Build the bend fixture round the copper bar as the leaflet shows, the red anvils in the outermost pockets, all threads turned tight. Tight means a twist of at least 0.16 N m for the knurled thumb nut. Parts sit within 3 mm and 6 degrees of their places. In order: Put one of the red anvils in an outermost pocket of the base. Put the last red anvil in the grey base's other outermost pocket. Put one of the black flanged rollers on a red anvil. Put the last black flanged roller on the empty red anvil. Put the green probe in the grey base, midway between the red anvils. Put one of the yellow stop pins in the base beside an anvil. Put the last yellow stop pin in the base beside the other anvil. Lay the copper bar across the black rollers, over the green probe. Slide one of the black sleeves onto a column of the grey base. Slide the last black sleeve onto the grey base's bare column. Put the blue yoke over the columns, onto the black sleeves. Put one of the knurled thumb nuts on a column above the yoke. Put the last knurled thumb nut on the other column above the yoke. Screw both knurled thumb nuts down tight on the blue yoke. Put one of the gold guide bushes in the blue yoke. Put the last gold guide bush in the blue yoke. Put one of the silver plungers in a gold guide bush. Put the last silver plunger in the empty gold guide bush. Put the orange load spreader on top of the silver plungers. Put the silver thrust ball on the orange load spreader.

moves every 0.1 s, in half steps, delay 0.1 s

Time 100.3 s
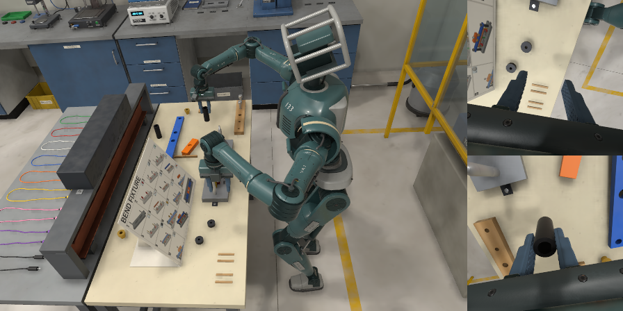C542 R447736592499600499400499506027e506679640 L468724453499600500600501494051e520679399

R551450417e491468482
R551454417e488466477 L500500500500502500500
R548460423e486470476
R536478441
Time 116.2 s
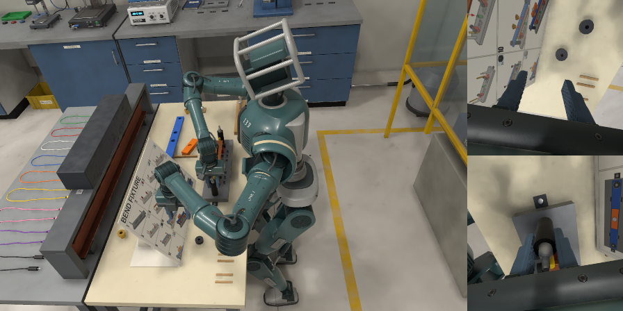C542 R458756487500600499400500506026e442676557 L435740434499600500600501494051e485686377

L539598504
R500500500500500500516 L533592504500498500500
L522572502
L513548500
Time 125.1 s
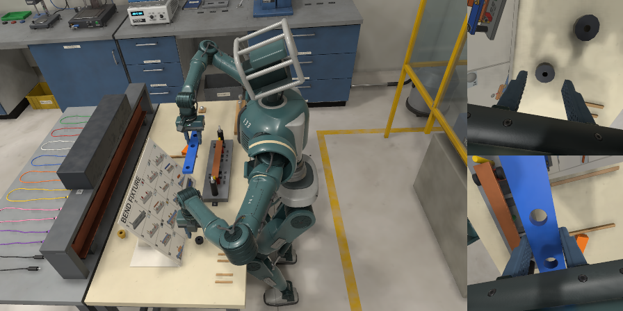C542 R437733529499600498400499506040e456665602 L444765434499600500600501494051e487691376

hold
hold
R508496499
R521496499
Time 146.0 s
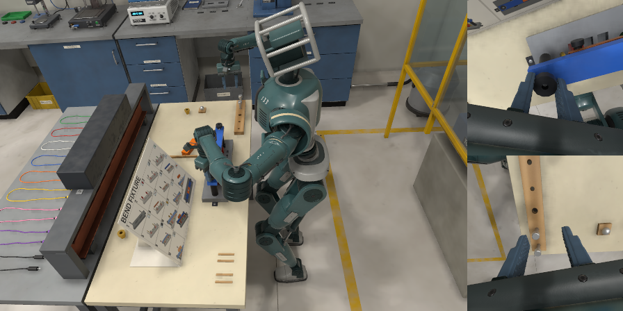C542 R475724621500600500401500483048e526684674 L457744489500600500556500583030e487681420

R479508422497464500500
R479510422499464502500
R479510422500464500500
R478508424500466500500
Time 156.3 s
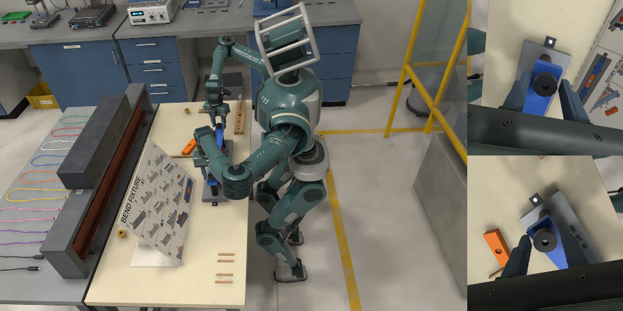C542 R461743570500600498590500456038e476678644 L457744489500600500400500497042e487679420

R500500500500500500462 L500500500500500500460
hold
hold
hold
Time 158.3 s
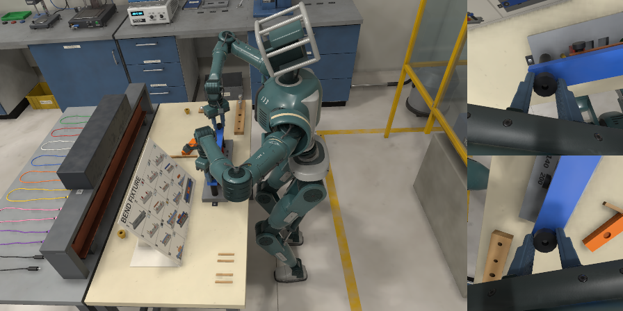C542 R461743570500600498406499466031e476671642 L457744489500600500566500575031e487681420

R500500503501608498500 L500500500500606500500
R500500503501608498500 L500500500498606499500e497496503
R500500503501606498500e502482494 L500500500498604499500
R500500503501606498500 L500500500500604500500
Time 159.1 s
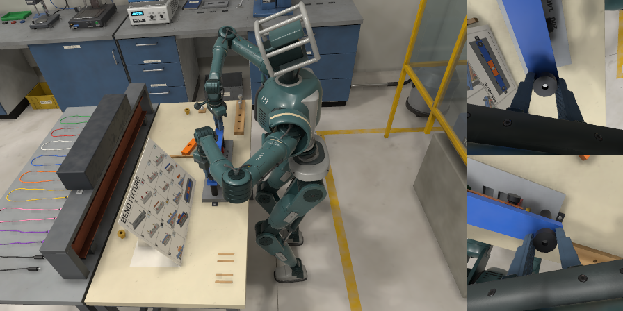C542 R461743570500600498470502595031e478665640 L457744489499600500574501432031e487683420

R500500503501608498500e504482493 L500500500500606500500e500498500
R500500503501606498500 L500500500500606500500
R500500503501606498500 L500500500500604500500
R500500503501606498500e506478490 L500500500498604499500
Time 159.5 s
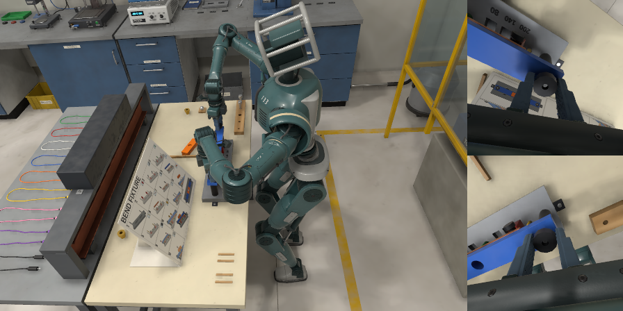C542 R461743570500600498549502587031e478661639 L457744489499600501503501400031e487683420

R500500503501606498500 L500500500498606499500
R500500503501608498500 L500500500500606500500e501500498
R500500503501602498500 L500500500500600500500
R499500502501582498500 L500500500500582500500
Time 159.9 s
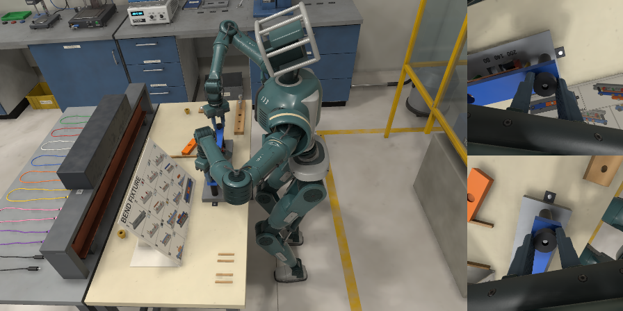C542 R461743570500600497597501526031e480656637 L457744489500600501431500427031e487684419

R499500502503556500500 L500500500500556500500
R499500502503530500500 L500500500498528499500
hold
L500500500500502500500
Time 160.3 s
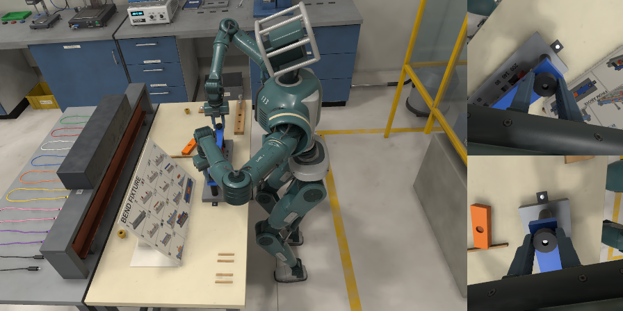C542 R461743570500600498600500500031e480655636 L457744489500600500415500448031e486684420

hold
hold
R499500502500500500511 L500500500500500500511
hold
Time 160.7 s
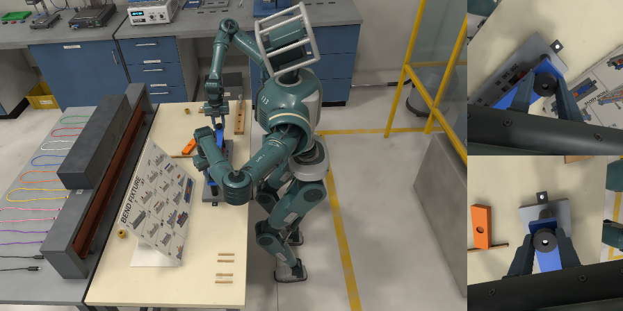C542 R461743570499600498600501499032e480655636 L457744489500600501415500448035e487684420

hold
hold
R500500500501492498500 L500500500500492500500
R500500500500454500500e499506502 L500500500500454500500e500492500
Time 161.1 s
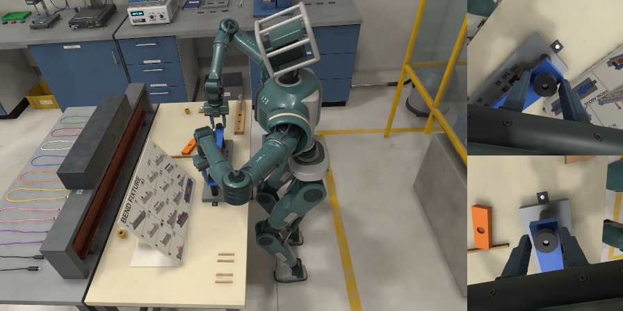C542 R461743570500600499600500502042e480655636 L457744489500600501416500446042e487684420

R501500498498416499500 L500500500500416500500
R503500500498398499500 L500500500500400500500
R500500500500396500500 L500500500500396500500
R500500500499394502500e495518509 L500500500500394500500e502494501
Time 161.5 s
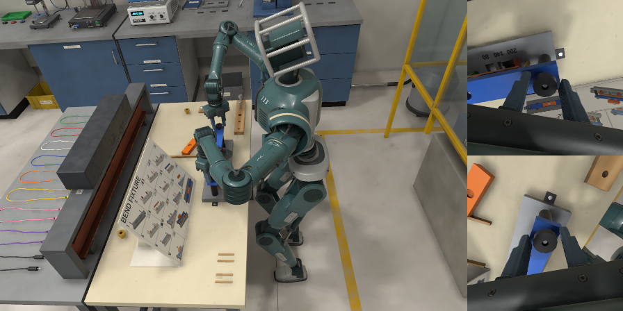C542 R461743570500600498575501566042e479659638 L457744489500600500471500404042e487684420

R500500500499394502500 L500500500500396500500
R502500501500396500500 L500500500500396500500
R500502500500396500500 L500500500500394500500
R498502499500396500500e496514505 L500500500500394500500e500492500
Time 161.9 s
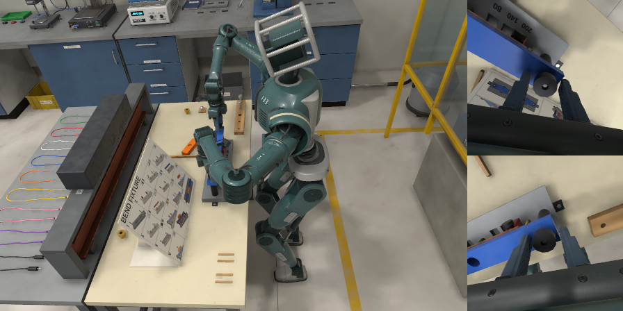C542 R461743570500600499505501600042e478664640 L457744489500600500548500412042e487683420

R500500500498394499500 L500500500500394500500
R502500501498394499500 L500500500500396500500
R500500500499396502500 L500500500499396502500
R500500500499396502500e497508503 L500500500499396502500e502494501
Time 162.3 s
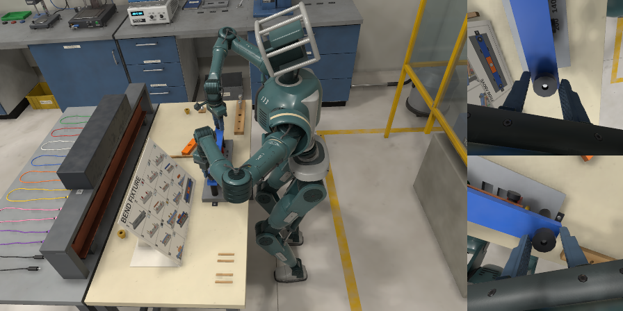C542 R461743570500600499432501573042e477667641 L457744489500600500596500473042e487682420

R500500500500394500500 L500500500500394500500
R500500500500396500500 L500500500500396500500
R500500500500396500500 L500500500500396500500
R500500500500394500500e497510503 L500500500500394500500e502494501
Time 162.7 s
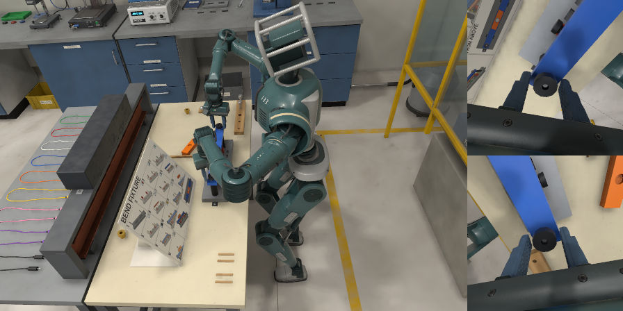C542 R461743570500600499400500503042e476670642 L457744489500600500587500550042e486682420

R500500500498396499500 L500500500500394500500
R500500500498396499500 L500500500499396502500
R500500500500394500500e499510502 L500500500499396502500e500494500
R501500498500394500500 L500500500500396500500
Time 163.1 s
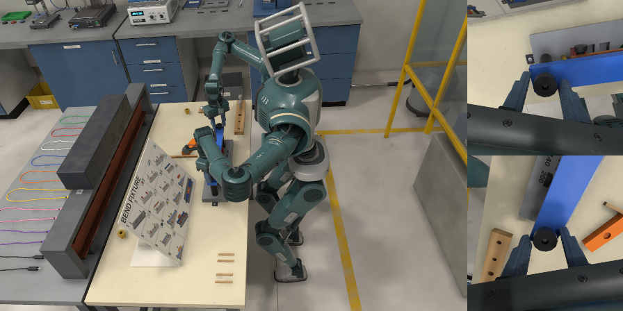C542 R461743570500600499428499430042e476673643 L457744489500600500525500597042e487681420

R498500499500396500500 L500500500502396501500
R500500500498396499500e499508502 L500500500500394500500
R500500500498394499500 L500500500500394500500
R500500500499394502500 L500500500500396500500e500490503
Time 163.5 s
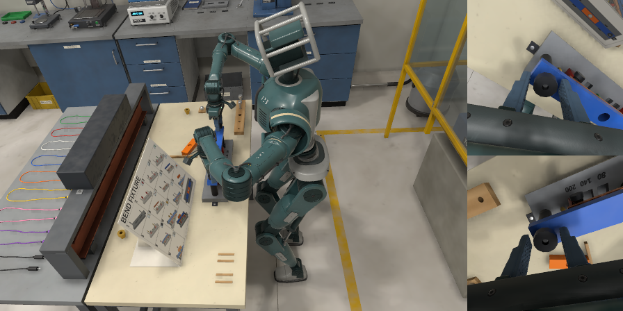C542 R461743570500600499500499400042e476675643 L457744489500600500448500585042e487680420

R500500500499396502500 L500500500500396500500
R500500500500396500500 L500498500500394500500
R500500500500400500500e498506499 L500500500500398500500
R500500500500418500500 L500500500500418500500
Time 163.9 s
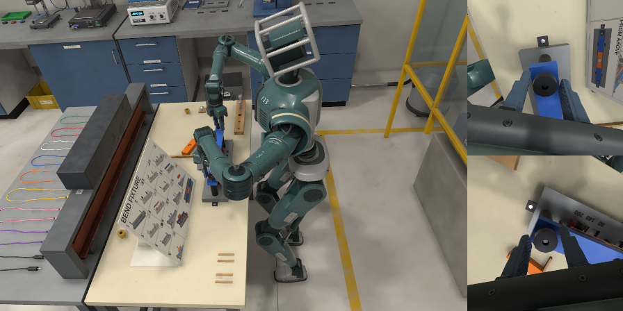C542 R461743570500600498570499429042e475677644 L457744489500600501403500523042e487679420

R500500500500444500500 L500500500500446500500
R500500500500470500500 L502500501500472500500
hold
L500500500
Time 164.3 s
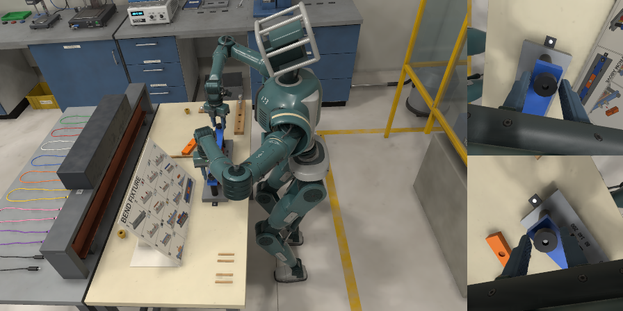C542 R461743570500600498587500450042e475678644 L457744489500600501400500497042e487679420

R500500500500502500460 L500500500500500500460
R500500500500502500460 L500500500500500500460
R500500500500500500462 L500500500500500500460
L500500500
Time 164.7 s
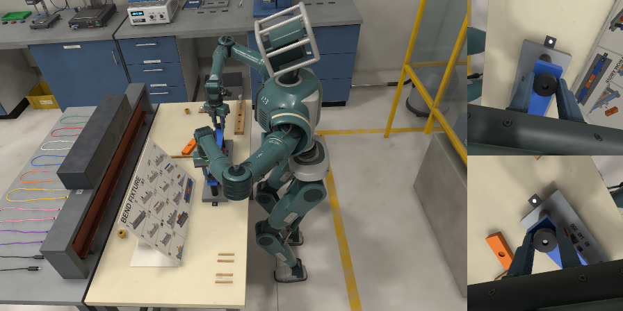C542 R461743570500600498587500450031e475678644 L457744489500600501400500497031e487679420

R500500500500508500500 L500500500500508500500
R500500500500544500500 L500500500500544500500
R500500500500584500500e501488498 L500500500500584500500e499498504
R499500502500602500500 L500500500500602500500
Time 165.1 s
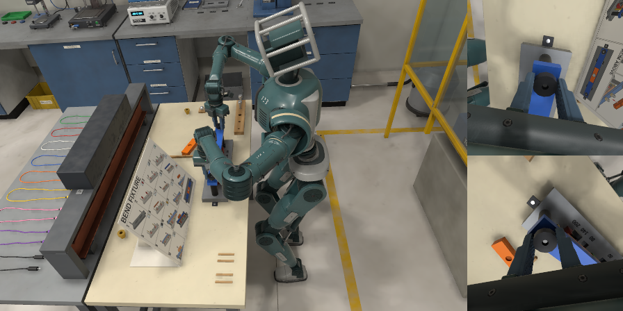C542 R461743570500600498566499424031e476677644 L457744489500600501405500530031e487679420

R499500502500604500500 L500500500500604500500
R499500502501604498500e501488498 L500500500500604500500
R499500502501604498500 L500500500500606500500
R499500502503606500500 L500500500500606500500e500500500
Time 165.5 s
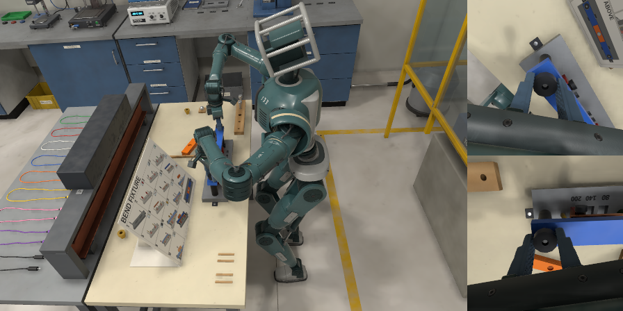C542 R461743570500600498493498400031e476675643 L457744489500600501454499589031e487681420

R499500502503606500500 L500500500500606500500
R499500502503606500500e501484496 L500500500500606500500
R499500502503606500500 L500500500500604500500
R499500502503606500500 L500500500500604500500e500500500
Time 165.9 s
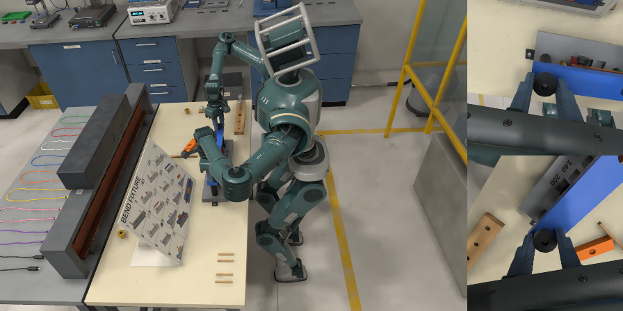C542 R461743570500600498423499436031e476672643 L457744489500600501532499595031e487681420

R499500502503606500500 L500500500500606500500
R500500503501604498500 L500500500500606500500
R500500503501604498500e503484497 L500500500500604500500e500500503
R500500503501604498500 L500500500500604500500
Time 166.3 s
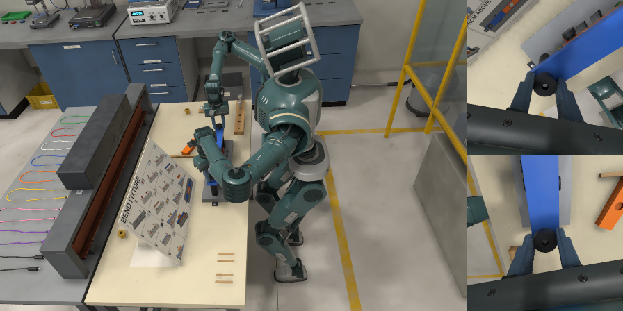C542 R461743570500600498400500510031e476670642 L457744489500600500590500544031e487681420

R500500503501606498500 L500500500500606500500
R500500503501606498500e504484495 L500500500500606500500
R500500503501604498500 L500500500500604500500
R500500503501604498500 L500500500500604500500e501500498
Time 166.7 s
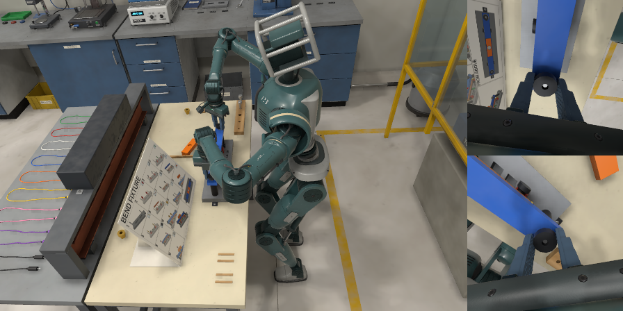C542 R461743570500600498437501578031e477667641 L457744489500600501594500466031e487683420

R500500503501606498500 L500500500500604500500
R500500503501606498500 L500500500500606500500
R500500503501604498500e504480493 L500500500500606500500e502498501
R500500503501604498500 L500500500500604500500
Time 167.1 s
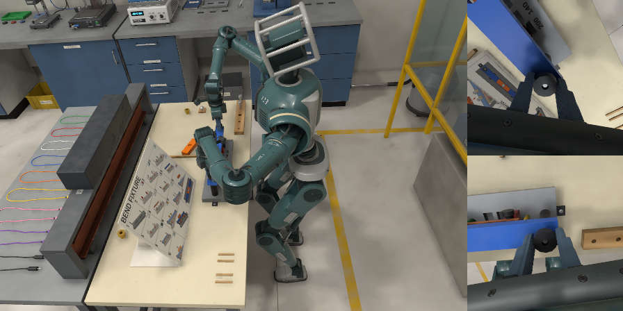C542 R461743570500600498512502599031e478663640 L457744489500600501541501409031e487683420

R500500503501606498500 L500500500500606500500
R500500503501606498500e506480490 L500500500500606500500
R500500503503604500500 L500500500500604500500
R500500503503606500500 L500500500500606500500e500500500
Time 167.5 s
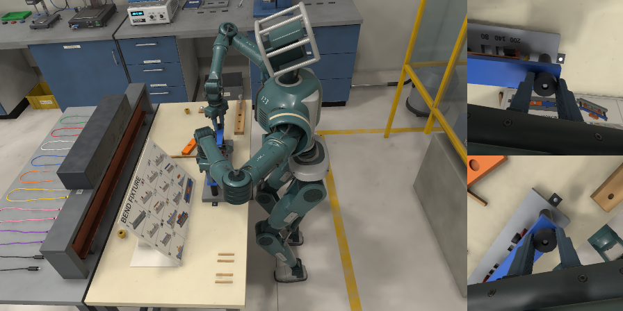C542 R461743570500600498579502561031e479659638 L457744489500600501464501407031e487684419

R500500503501602498500 L500500500500602500500
R499500502501582498500 L500500500500580500500
R499500502501556498500 L500500500500556500500
R499500502501528498500 L500500500500530500500
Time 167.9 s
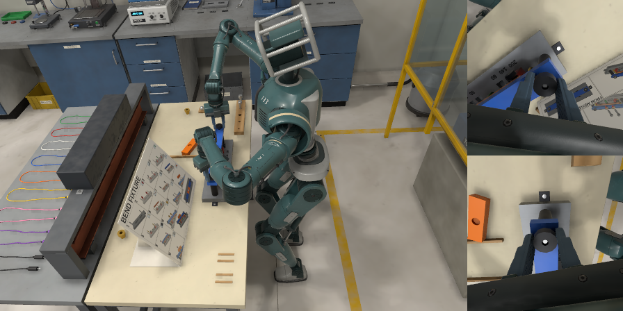C542 R461743570499600498600501504031e480656636 L457744489500600501417500445031e487684419

hold
R499500502501502498500
hold
hold
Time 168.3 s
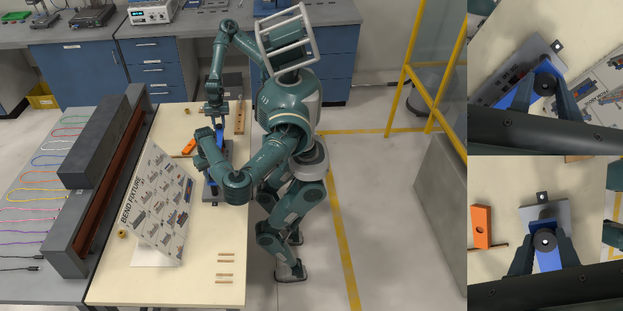C542 R461743570500600498600500500031e480655636 L457744489500600501414500448031e487684419

R499500502501498498511 L500500500500500500511
hold
hold
hold
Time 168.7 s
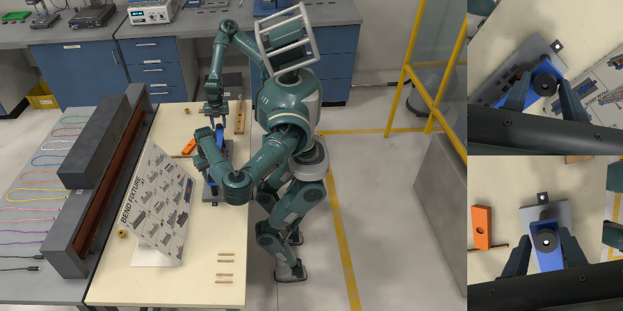C542 R461743570500600499600500500042e479655636 L457744489500600501414500448042e487684419

R500500500500492500500 L500500500500492500500
R500500500500456500500 L500500500500456500500e499492504
R500500500497416500500e498514509 L500500500500416500500
R502500501497398500500 L500500500500398500500
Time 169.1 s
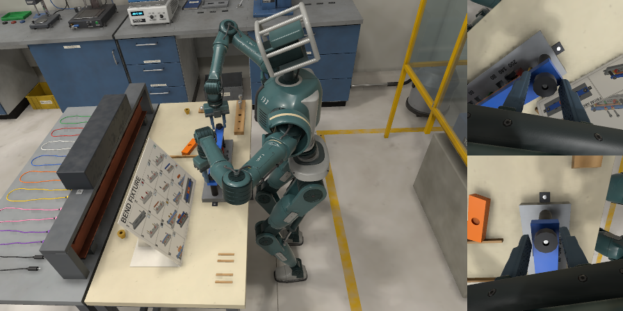C542 R461743570500600498595500533042e479657637 L457744489500600501436500423042e487683420

R503500500500396500500 L500500500500396500500
R501502498500396500500 L500500500500396500500
R498500499500396500500 L500500500500394500500
R499500502500396500500 L500500500500394500500e501496498
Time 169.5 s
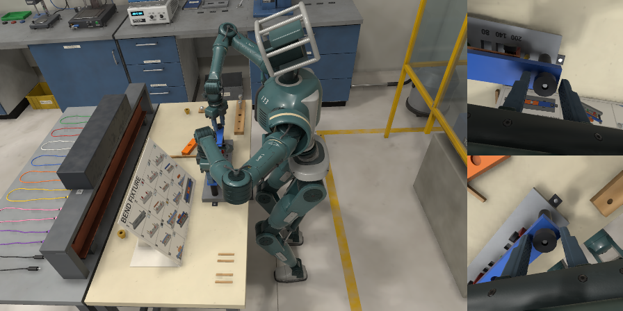C542 R461743570501600499543501590042e478662639 L457744489500600500510500401042e487683420

R500500500499394502500 L500500500500396500500
R500500500497394500500e499514504 L500500500500396500500
R500500500498396499500 L500500500500396500500e501496498
R500500500500396500500 L500500500500396500500
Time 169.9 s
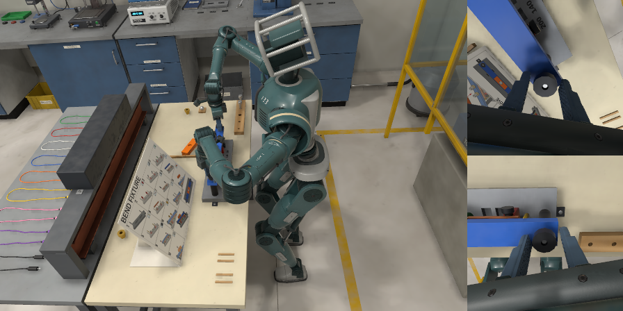C542 R461743570501600498466502594042e477665640 L457744489500600500578500438042e487683420

R500500500499396502500 L500500500500396500500
R500500500500396500500 L500500500500394500500e500492503
R500500500500396500500 L500500500500394500500
R501500498498394499500e497510503 L500500500499396502500
